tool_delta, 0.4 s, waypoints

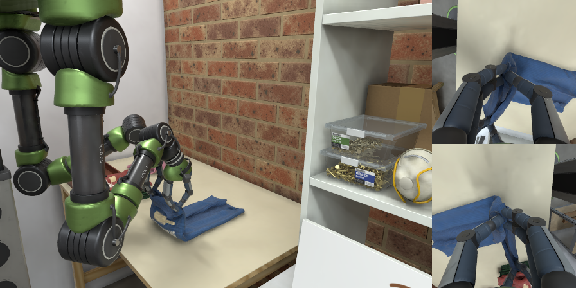R -125 456 917, -6 100 -5, -85 -8 -52, 0, tips 0 -8 144, 12 4 147, -12 3 146. L -226 456 1036, -6 100 -5, 62 7 78, 0, tips 0 9 144, 12 -3 146, -12 -2 146. Base. Camera 587, 0 27 96, 100 0 0

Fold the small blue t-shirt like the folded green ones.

R491449476493501499500t500527483i500475486m500475486 L493550476507502500500t500472482i500524486m500524486
